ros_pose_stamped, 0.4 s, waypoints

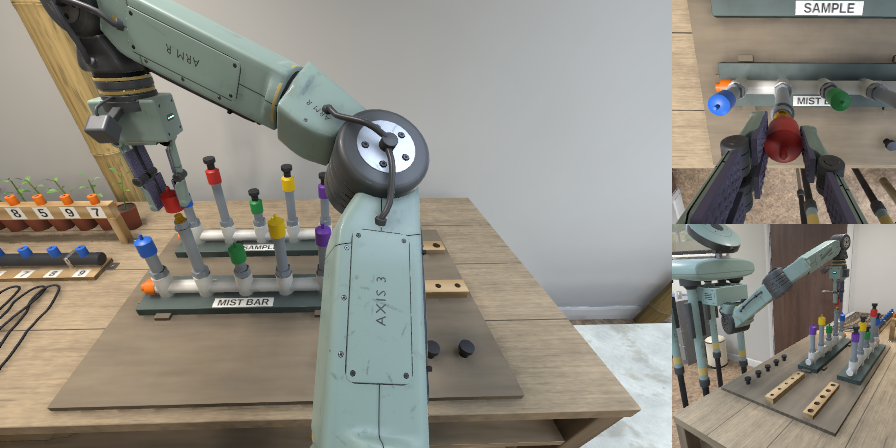R 637 269 264, 0 -1 -100, 3 -100 1, 27. Base. Head 0 35. Camera 244 0 486, 82 0 -58, 0 -100 0
pose: {position: {x: 0.6366, y: 0.2692, z: 0.2644}, orientation: {x: 1.000, y: 0.013, z: -0.001, w: 0.003}}
gripper: {position: 0.0266}
base: {forward: 0.0000, left: 0.0000, turn_left: 0.000}
head: {pan: 0.003, tilt: 0.618}

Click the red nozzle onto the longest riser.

pose: {position: {x: 0.6385, y: 0.2695, z: 0.2577}, orientation: {x: 1.000, y: 0.013, z: 0.001, w: 0.001}}
gripper: {position: 0.0159}
head: {pan: 0.004, tilt: 0.616}
